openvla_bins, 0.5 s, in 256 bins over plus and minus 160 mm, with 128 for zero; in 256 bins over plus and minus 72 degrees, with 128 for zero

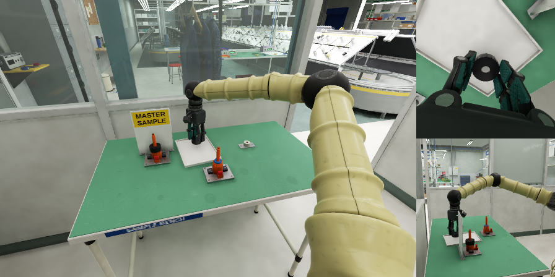R -57 -7 934, 0 85 52, -68 -38 62, 45. Camera 531, 0 -85 -52

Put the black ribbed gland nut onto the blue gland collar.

157 121 53 128 67 91 76
